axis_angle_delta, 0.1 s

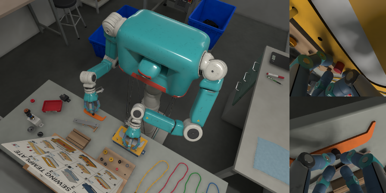R 353 -237 889, 41 29 -86, 71 50 51, 14, tips 0 -14 123, 14 0 123, 0 14 123, -14 0 123. L 425 77 896, 61 17 -78, -75 -20 -63, 0, tips 0 -23 85, 18 0 123, 0 -18 123, -18 0 123. Base. Camera 680 231 1855, -51 -22 -83, -49 87 8

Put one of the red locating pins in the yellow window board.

right position: 0.0 0.0 0.0; gripper: 1.5; thumb: 0.0 0.1 0.0; index: 0.0 0.0 0.0; middle: 0.0 -0.1 0.0; ring: 0.0 0.0 0.0
left position: 0.0 0.0 0.2; thumb: 0.0 0.0 -0.1; index: 0.0 0.0 0.0; middle: 0.0 0.0 0.0; ring: 0.1 0.0 0.1
base: 0.0 0.0 0.0
